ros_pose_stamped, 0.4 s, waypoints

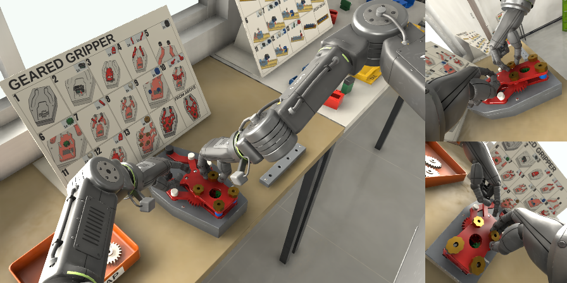R 488 -93 75, 4 1 -100, 100 0 4, 15, tips 7 26 104, 20 53 105, 5 54 105, -8 35 51, -18 34 47. L 539 -18 66, -21 -25 -94, -21 96 -21, 0, tips 28 -65 79, 24 -92 102, 5 -34 54, -8 -31 49, -19 -31 46. Base. Camera 199 316 701, 40 -56 -72, -80 -59 1
right_pose: {position: {x: 0.4877, y: -0.0929, z: 0.0751}, orientation: {x: 0.705, y: 0.709, z: 0.018, w: 0.008}}
right_gripper: {position: 0.0150}
right_thumb: {thumb_x: 0.0073, thumb_y: 0.0258, thumb_z: 0.1037}
right_index: {index_x: 0.0197, index_y: 0.0530, index_z: 0.1054}
right_middle: {middle_x: 0.0051, middle_y: 0.0538, middle_z: 0.1048}
right_ring: {ring_x: -0.0081, ring_y: 0.0349, ring_z: 0.0508}
right_little: {little_x: -0.0179, little_y: 0.0340, little_z: 0.0466}
left_pose: {position: {x: 0.5392, y: -0.0178, z: 0.0658}, orientation: {x: 0.092, y: -0.982, z: 0.118, w: 0.119}}
left_gripper: {position: 0.0000}
left_thumb: {thumb_x: 0.0278, thumb_y: -0.0653, thumb_z: 0.0792}
left_index: {index_x: 0.0244, index_y: -0.0919, index_z: 0.1022}
left_middle: {middle_x: 0.0045, middle_y: -0.0339, middle_z: 0.0537}
left_ring: {ring_x: -0.0084, ring_y: -0.0313, ring_z: 0.0495}
left_little: {little_x: -0.0185, little_y: -0.0313, little_z: 0.0458}
base: {forward: 0.0000, left: 0.0000, turn_left: 0.000}

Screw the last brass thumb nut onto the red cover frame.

right_pose: {position: {x: 0.4901, y: -0.0907, z: 0.0761}, orientation: {x: 0.919, y: 0.393, z: 0.012, w: 0.023}}
right_gripper: {position: 0.0100}
right_thumb: {thumb_x: 0.0134, thumb_y: 0.0292, thumb_z: 0.1036}
right_index: {index_x: 0.0192, index_y: 0.0513, index_z: 0.1050}
right_middle: {middle_x: 0.0052, middle_y: 0.0535, middle_z: 0.1041}
right_ring: {ring_x: -0.0082, ring_y: 0.0349, ring_z: 0.0506}
right_little: {little_x: -0.0180, little_y: 0.0337, little_z: 0.0468}
left_pose: {position: {x: 0.5392, y: -0.0170, z: 0.0656}, orientation: {x: 0.089, y: -0.981, z: 0.121, w: 0.119}}
left_thumb: {thumb_x: 0.0277, thumb_y: -0.0659, thumb_z: 0.0798}
left_index: {index_x: 0.0242, index_y: -0.0920, index_z: 0.1017}
left_middle: {middle_x: 0.0045, middle_y: -0.0338, middle_z: 0.0535}
left_ring: {ring_x: -0.0082, ring_y: -0.0315, ring_z: 0.0507}
left_little: {little_x: -0.0183, little_y: -0.0314, little_z: 0.0463}
base: {forward: -0.0008, left: 0.0005, turn_left: 0.000}
